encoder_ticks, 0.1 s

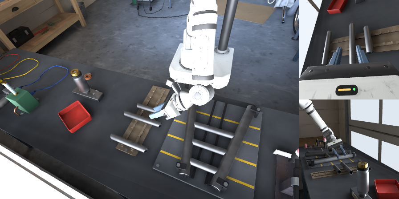R joints -14 26 118 -64 63 -21, 537 -64 96, 15 -79 -59, -96 2 -28, 41. Torso joints 430. Camera 914 143 696, -56 -32 -76, -35 93 -13
1887,2339,3392,1316,2765,1806,41,430

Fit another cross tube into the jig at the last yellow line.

1898,2344,3386,1317,2768,1808,41,430
